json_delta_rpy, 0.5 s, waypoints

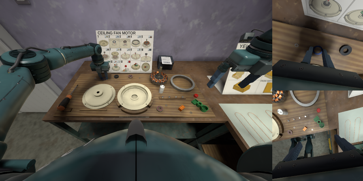R 351 -339 226, 0 0 -100, 0 -100 0, 110. L 626 236 28, 1 1 -100, -1 -100 -1, 32. Base. Head 0 48. Camera 108 0 462, 67 0 -74, 0 -100 0

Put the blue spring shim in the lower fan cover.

{"right": {"position": {"x": 0.3, "y": 0.1, "z": 0.0}}, "left": {"position": {"x": -42.0, "y": -53.5, "z": 33.9}, "rotation": {"roll": 0.2, "pitch": 0.0, "yaw": 0.0}, "grip": 0.19}, "base": {"forward": -0.2, "left": 0.2, "turn_left": 0.0}, "head": {"pan": -0.1, "tilt": -0.1}}
